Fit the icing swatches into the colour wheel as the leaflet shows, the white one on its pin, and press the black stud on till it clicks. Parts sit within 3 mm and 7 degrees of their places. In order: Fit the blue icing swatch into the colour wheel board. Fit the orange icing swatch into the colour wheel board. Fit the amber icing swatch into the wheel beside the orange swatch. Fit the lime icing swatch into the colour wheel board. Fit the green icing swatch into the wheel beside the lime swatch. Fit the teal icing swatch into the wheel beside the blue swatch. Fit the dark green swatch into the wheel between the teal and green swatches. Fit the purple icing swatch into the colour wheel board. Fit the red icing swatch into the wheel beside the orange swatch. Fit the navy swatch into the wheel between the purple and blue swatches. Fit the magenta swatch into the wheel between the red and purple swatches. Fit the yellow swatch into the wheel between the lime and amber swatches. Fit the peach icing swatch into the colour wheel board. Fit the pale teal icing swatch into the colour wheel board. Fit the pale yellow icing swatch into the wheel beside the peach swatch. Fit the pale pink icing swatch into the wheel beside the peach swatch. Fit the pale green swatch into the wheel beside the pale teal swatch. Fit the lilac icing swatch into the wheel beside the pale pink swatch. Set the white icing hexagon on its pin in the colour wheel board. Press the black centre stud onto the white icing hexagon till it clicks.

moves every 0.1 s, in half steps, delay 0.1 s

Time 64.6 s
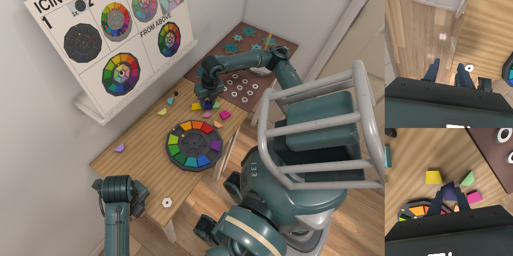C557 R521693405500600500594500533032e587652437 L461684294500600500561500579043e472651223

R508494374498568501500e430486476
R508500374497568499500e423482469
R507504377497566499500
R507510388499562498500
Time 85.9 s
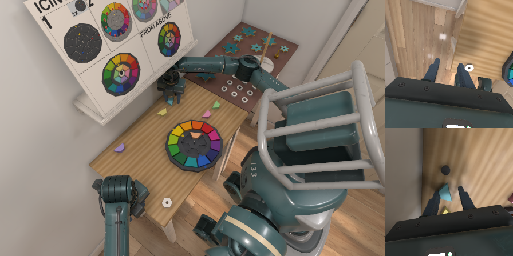C557 R483703420500600500599500483040e557655424 L461683294500600500561500579043e472651223

hold
hold
hold
R500490500
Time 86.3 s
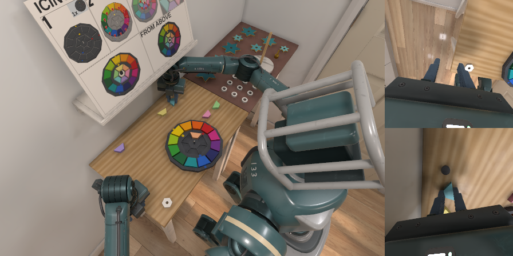C557 R483703420500600500599500483022e557655424 L461684294500600500561500579043e472651223

R500480496500502500495
R504482481500516500500
R509490461500532500500
R515494439500546500500
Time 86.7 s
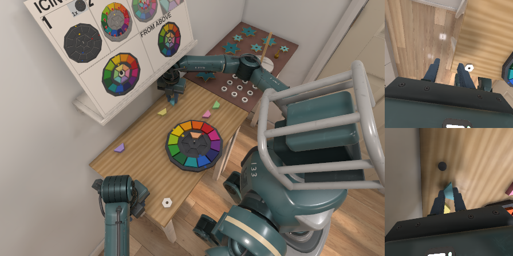C557 R483700417500600500597500474021e557653424 L461684294500600500561500579043e472651223

R518496422498558501500
R520492406497566499500
R522486392497572499500
R525478378499576498500
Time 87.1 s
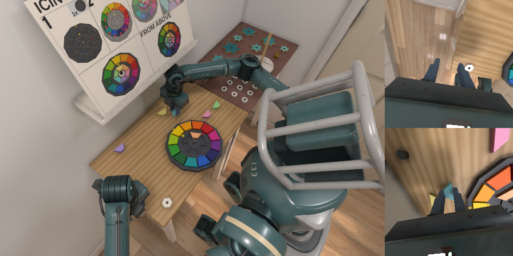C557 R487698399500600500576500435021e557654424 L461683294500600500561500579043e472651223

R528474371499578498500
R533476372500576500500
R538484378498572501500e467484469
R545494395497566499500e473486473
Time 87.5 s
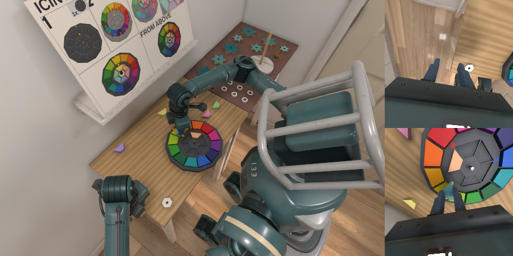C557 R493693372499600501530501405021e551651419 L461683294500600500561500579043e472651223

R548504415497558499500
R548512450497544499500
R545516482499532498500
R528512499499518498500
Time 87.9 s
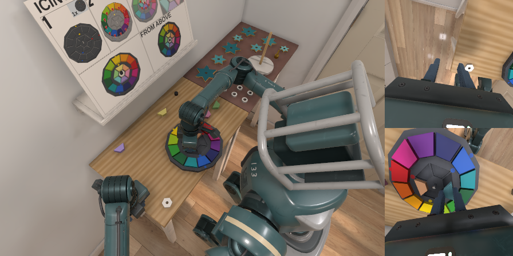C557 R504694356500600500492500400021e547650415 L461684294500600500561500579043e472651223

hold
hold
R500500500500500500500
R500500500
hold
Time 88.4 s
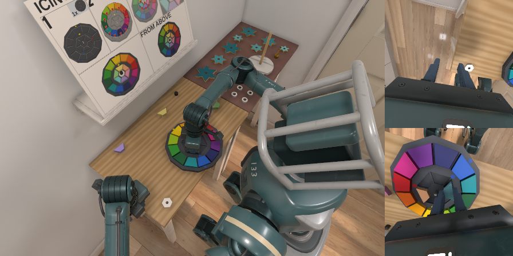C557 R506695356500600500487500401021e548651417 L461683294500600500561500579043e472651223

R500508500
R502518499
R502522499
R500520500
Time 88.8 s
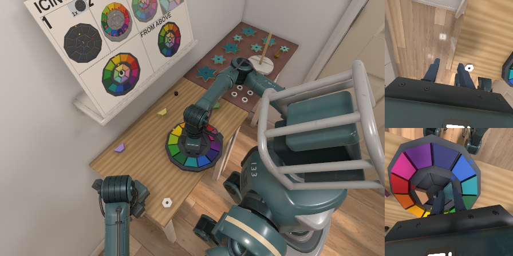C557 R506698356500600500487500401021e548652417 L461683294500600500561500579043e472651223

hold
R500504500
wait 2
R500502500500500500510
hold
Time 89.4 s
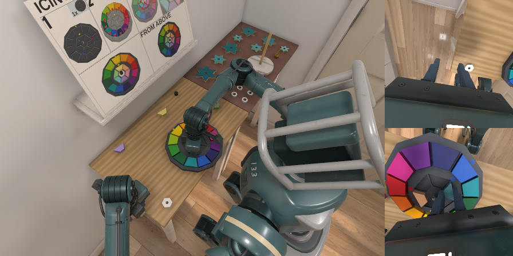C557 R506699356500600500487500401021e548653417 L461683294500600500561500579043e472651223

hold
hold
R500490500
R500472500
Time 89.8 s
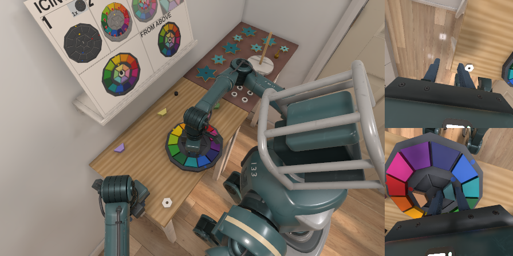C557 R506700356500600500487500401031e548653417 L461684294500600500561500579043e472651223

R492460501500496500507
R478462505500488500500
R464476522500478500500
R452490545501468502500
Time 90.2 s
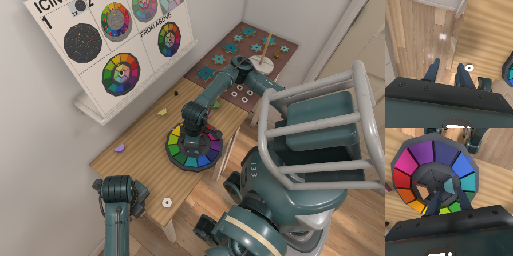C557 R504693357500600500491500400038e548649416 L461683294500600500561500579043e472651223

R443506569501462502500
R437518585500456500500
R434522597500454500500
R433524606501452502500
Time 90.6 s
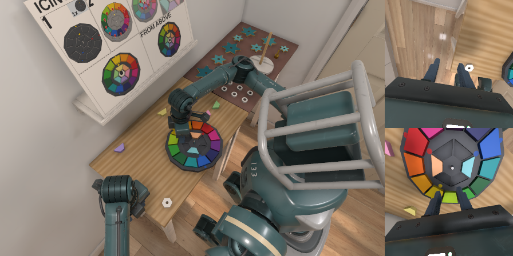C557 R492693370500600500518500402038e549650417 L461683294500600500561500579043e472651223

R438522606501452502500
R442516602503454501500
R449510588503460501500
R459504571501468502500
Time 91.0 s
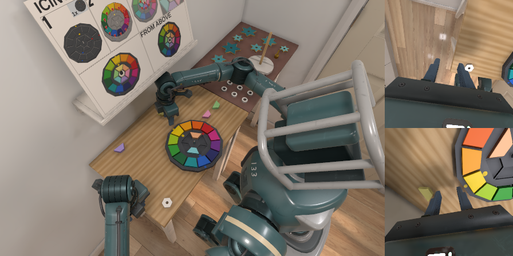C557 R479698393500600500551499414038e549652417 L461683294500600500561500579043e472651223

R474502549501478502500
hold
R497500503
hold
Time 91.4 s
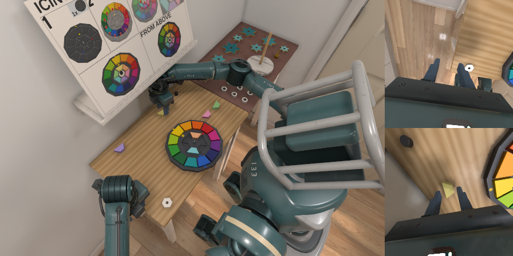C557 R473698404500600499565500424038e546652415 L461684294500600500561500579043e472651223

hold
R500512500
R501524502500502500496
R501524502
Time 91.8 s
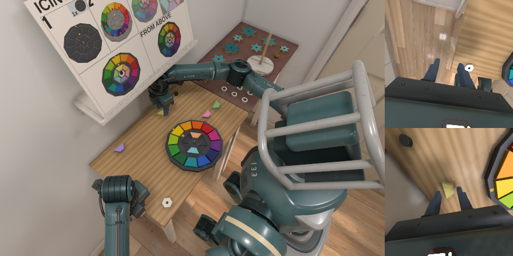C557 R473700404500600500565500424038e547652415 L461683294500600500561500579043e472651223

R498514501500500500483
hold
hold
R500500500
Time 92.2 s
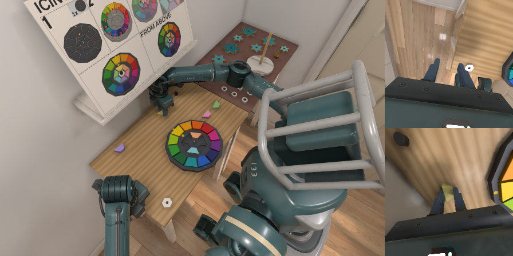C557 R473703404500600500564500424022e547654415 L461683294500600500561500579043e472651223

hold
R500500500500500500495
hold
R500498500
R500490500
R505480496
R522482480501498502500
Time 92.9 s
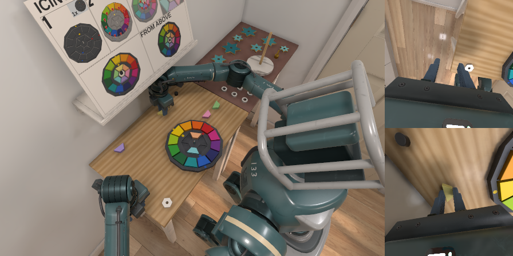C557 R473701404500600500564500423020e547653415 L461684294500600500561500579043e472651223

R540488462501494502500
R557488446501492502500
R565484434500490500500
R567476424500488500500
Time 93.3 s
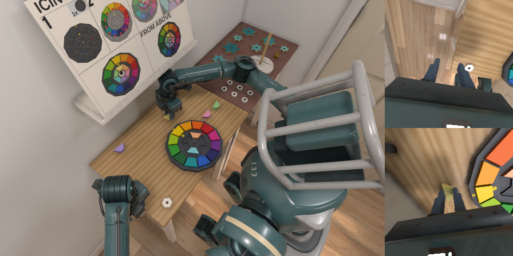C557 R483698395498600501568502426020e552652420 L461684294500600500561500579043e472651223

R566472421499486498500
R558480424498484496500
R549492428498484496500
R537504440498488496500
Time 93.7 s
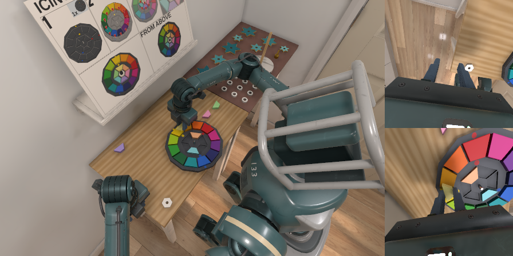C557 R496693378498600501575502434020e555651422 L461683294500600500561500579043e472651223

R527512453498490496500
R515510474499494498500
R504504489
hold
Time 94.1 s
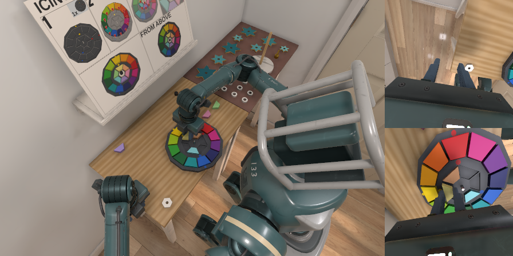C557 R500695370500600500579500439020e553652421 L461684294500600500561500579043e472651223

hold
R500510500
R500518500
R501522502
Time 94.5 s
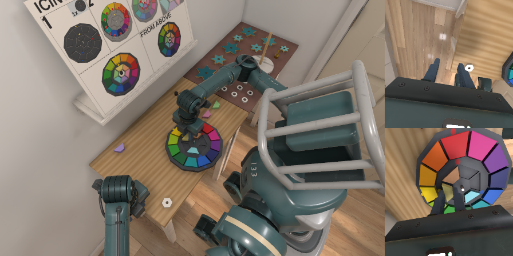C557 R500696370500600500579500439020e553652421 L461683294500600500561500579043e472651223

R501520502
R500512500
hold
hold
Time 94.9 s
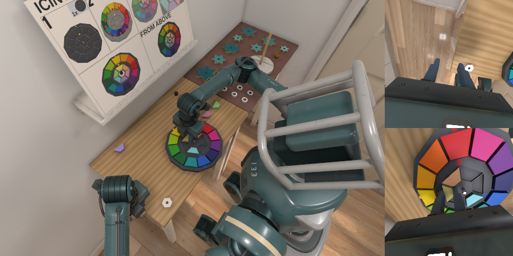C557 R500699370499600500579500439020e554654421 L461683294500600500561500579043e472651223

R500502500500500500510
hold
hold
hold
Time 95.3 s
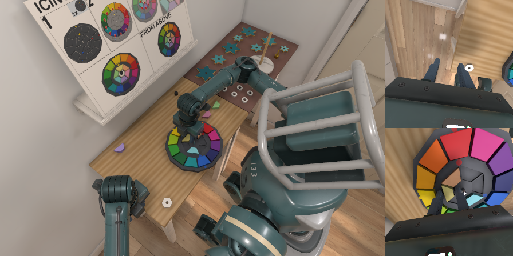C557 R500700370499600500579500439030e554654421 L461684294500600500561500579043e472651223

R500490500
R500472500
R506466515500500500508
R520474541
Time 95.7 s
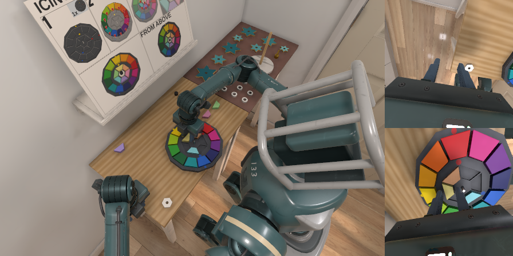C557 R500696370499600500579501439031e554653421 L461683294500600500561500579043e472651223

R536486567499498498500
R549496581
R556506587500498500500
R560512587
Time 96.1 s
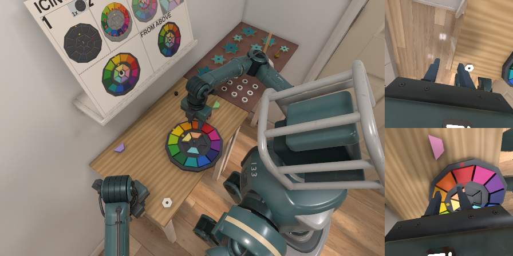C557 R509694385500600500580500440038e565652429 L461684294500600500561500579043e472651223

R556514578502498499500
R546516565
R532512543
R515506520
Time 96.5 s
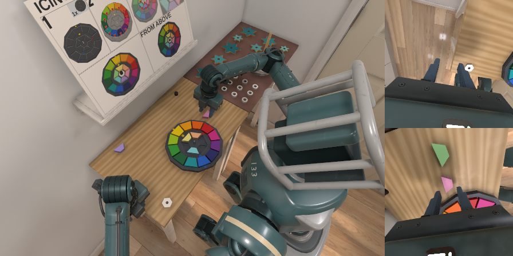C557 R521697401500600500580500441038e583655436 L461683294500600500561500579043e472651223

hold
hold
hold
R500518500
R500534500500500500496
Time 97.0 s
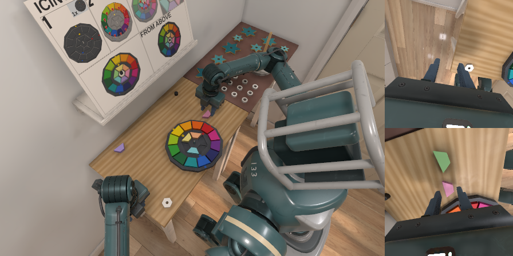C557 R522697402500600500580500441038e586655437 L461684294500600500561500579043e472651223

R500530500
R500516500500500500480
hold
R500500500
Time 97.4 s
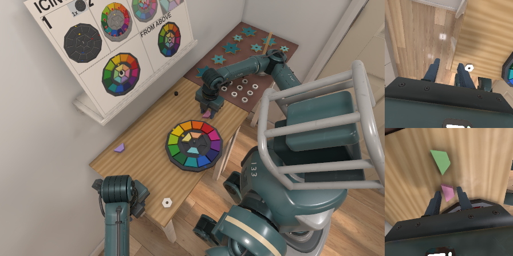C557 R522703402500600500581500441038e586658437 L461683294500600500561500579043e472651223

hold
hold
hold
hold
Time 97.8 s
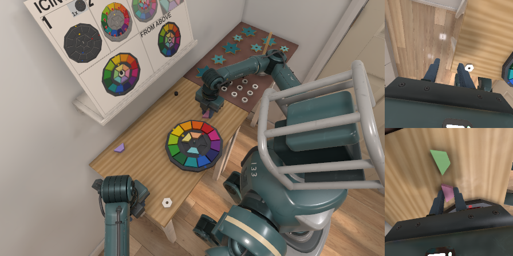C557 R522703402500600500581500441022e586658437 L461683294500600500561500579043e472651223

hold
R500500500500500500495
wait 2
R500488500
R499476498500504500500
R498470490500528500500
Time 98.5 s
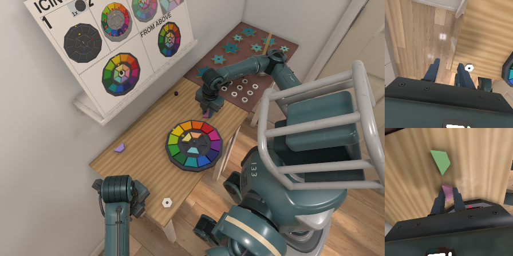C557 R522702402500600500581500441020e586657437 L461684294500600500561500579043e472651223

R497470477498556501500e484480498
R495472463498580501500e478480494
R494476452500596500500e465480489
R490480443499604498500e457482486
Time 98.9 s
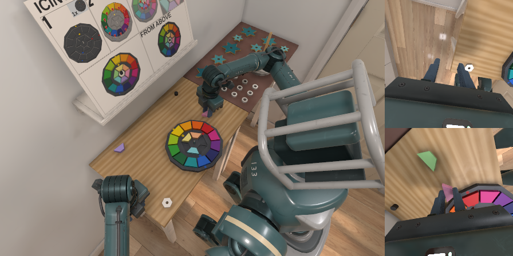C557 R521695397500600500552500415020e583654436 L461683294500600500561500579043e472651223

R489486435497608499500e453482483
R487494431498608501500
R487500431500608500500
R486506434499608498500
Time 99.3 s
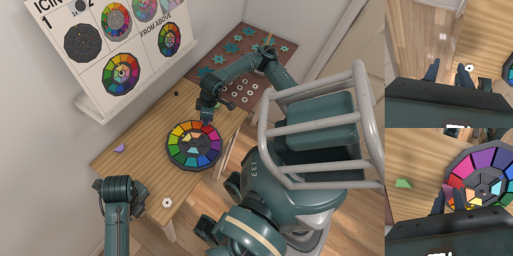C557 R518692384500600500476500403020e573650433 L461683294500600500561500579043e472651223

R487510440497604499500
R489512450498590501500
R492512462500572500500
R495508478500542500500
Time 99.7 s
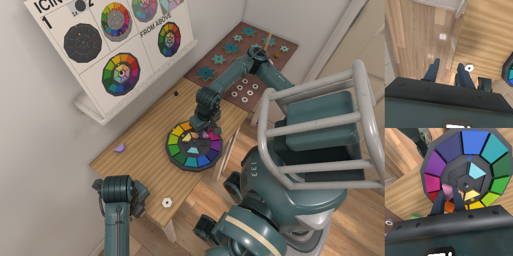C557 R515694371500600500416500445020e563648428 L461683294500600500561500579043e472651223

hold
hold
hold
R502510499
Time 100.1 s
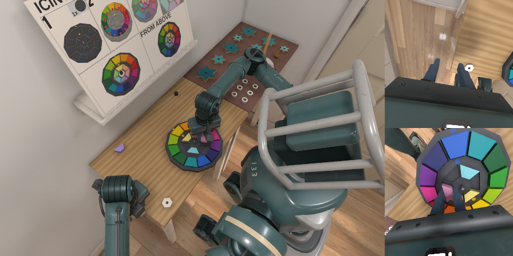C557 R515695368500600500408500462020e561648426 L461683294500600500561500579043e472651223

R501518497
R502522499
R500520500
hold
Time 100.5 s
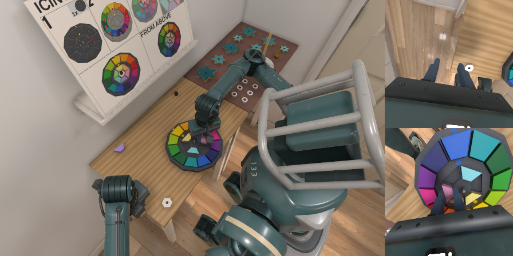C557 R515698368500600500408500462020e561650426 L461684294500600500561500579043e472651223

hold
hold
R500502500500500500510
hold
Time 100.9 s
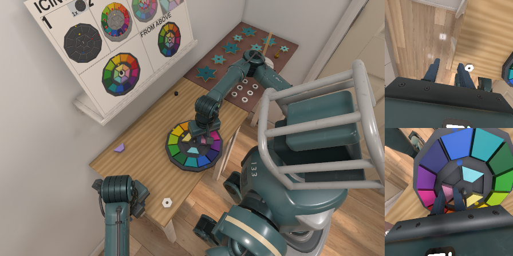C557 R515700368500600500408500462020e561651426 L461683294500600500561500579043e472651223

hold
hold
R500490500
R500474500
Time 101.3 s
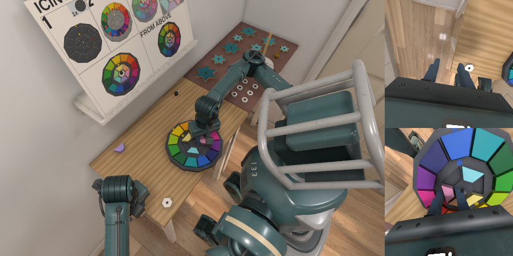C557 R515700368500600500408500462030e561651426 L461684294500600500561500579043e472651223

R506466513500508500508
R515472539500520500500
R525482567500534500500
R532492587500544500500
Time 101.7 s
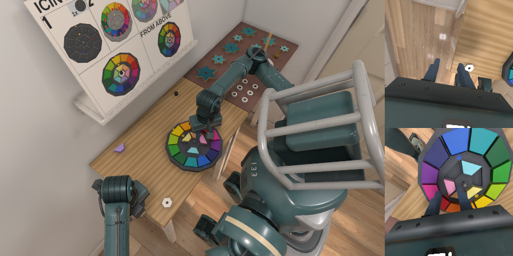C557 R517694372500600500405500468038e564648428 L461684294500600500561500579043e472651223

R536500600500550500500
R539506607500554500500
R539510607500556500500
R537514604500554500500e592506516
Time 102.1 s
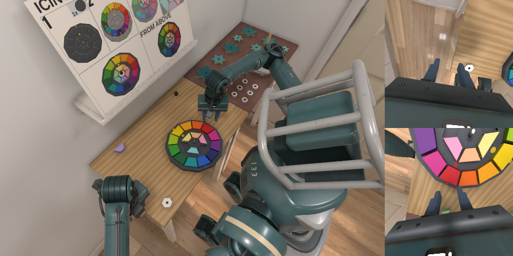C557 R524694392500600500400500505038e584649436 L461684294500600500561500579043e472651223

R532514591500548500500e576502508
R526512574500538500500
R516508550502526499500
R508504523
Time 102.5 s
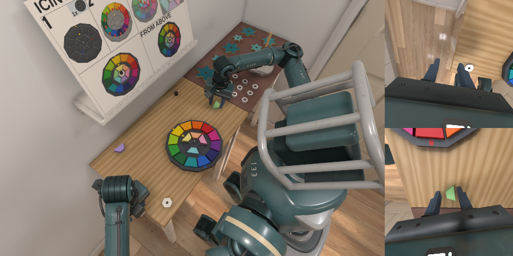C557 R532697412499600499408500540038e601651438 L461684294500600500561500579043e472651223

hold
R500500500500500500500
hold
R499510498
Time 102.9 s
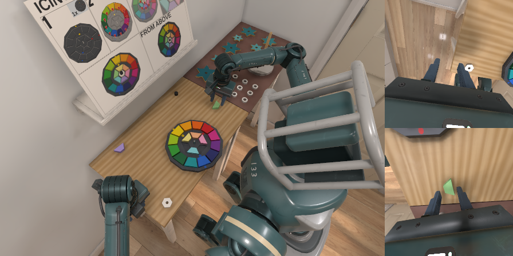C557 R533697415500600500411500545038e603651439 L461683294500600500561500579043e472651223

R499528498500498500500
R499532498500498500496
R500522500
R499510498500500500482
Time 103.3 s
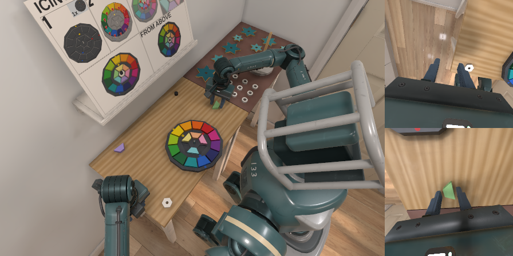C557 R533702415500600500410500544034e603653439 L461683294500600500561500579043e472651223

hold
R500500500
hold
hold
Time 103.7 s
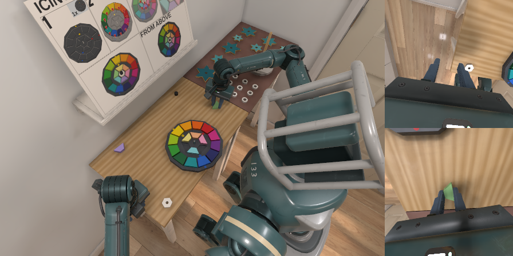C557 R533703415500600500410500544021e603653439 L461684294500600500561500579043e472651223

R500488500500500500496
R497476497500498500500
R479470477500490500500
R457472453500480500500
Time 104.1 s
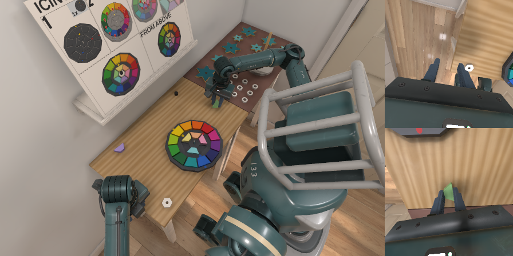C557 R532700414500600500410500543021e603652439 L461683294500600500561500579043e472651223

R438474429500472500500
R426478412500464500500
R418482403500458500500e381480468
R416486395500456500500
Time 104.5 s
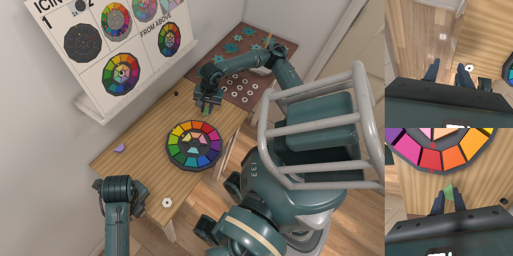C557 R518694398500600500402500520021e584650436 L461683294500600500561500579043e472651223

R422492392500454500500
R429498394499452503500
R446504402499454503500
R463510411500458500500
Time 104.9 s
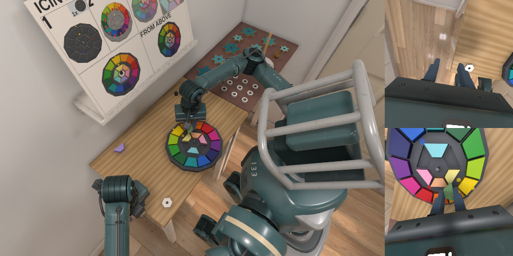C557 R501693375500600500401500485021e559647425 L461684294500600500561500579043e472651223

R488512433500466500500
R507512451498472501500
R510508474499484503500
R505502491
